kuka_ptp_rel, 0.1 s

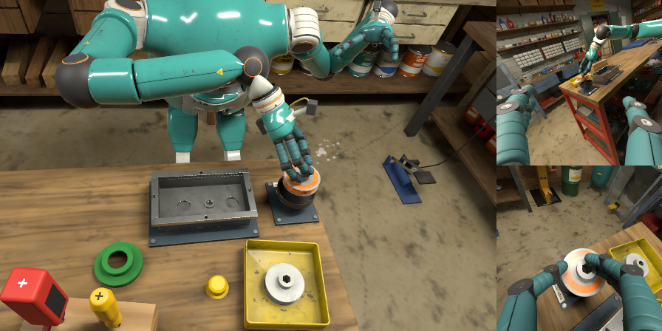R joints 126 42 -67 105 71 -66 121, 534 136 129, 46 53 -71, 86 -47 21, 32, tips 0 -26 145, 12 16 144, -12 31 147. L joints -1 30 103 139 -40 83 -133, 217 375 198, 81 -58 -7, -56 -74 -37, 126, tips 0 75 145, 12 -74 147, -12 -74 147. Torso joints 343. Base. Camera 958 -128 665, -62 20 -76, 17 98 13

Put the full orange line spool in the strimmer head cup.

R: PTP_REL {A1 0.93, A2 -0.44, A3 -1.17, A4 -0.20, A5 0.59, A6 -0.27, A7 0.92}
R: GRIP(16.8)
L: PTP_REL {A1 0.01, A2 -0.07, A3 -0.03, A4 0.08, A5 -0.03, A6 0.01, A7 -0.01}
